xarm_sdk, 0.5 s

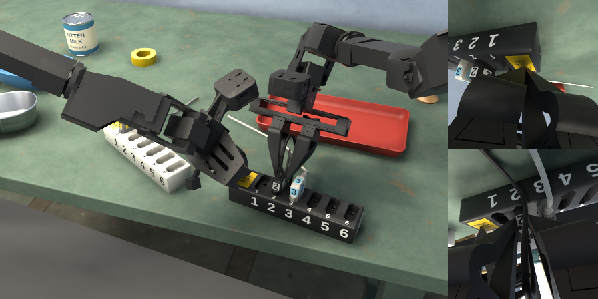R 365 -135 857, -64 4 -77, -9 -100 3, 13. L 358 -75 850, 54 -38 -75, 57 82 0, 0. Camera -147 -268 1322, 71 32 -62, 39 -92 -2
right.set_servo_cartesian([365.0, -135.1, 856.9, 177.9, 39.8, -6.6])
right.set_gripper_position(166)
left.set_servo_cartesian([358.0, -74.7, 850.1, -179.8, 41.3, 145.4])
left.set_gripper_position(0)

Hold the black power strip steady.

right.set_servo_cartesian([365.4, -136.7, 853.8, 177.3, 39.8, -7.0])
right.set_gripper_position(359)
left.set_servo_cartesian([358.0, -74.7, 850.1, -179.7, 41.2, 145.5])
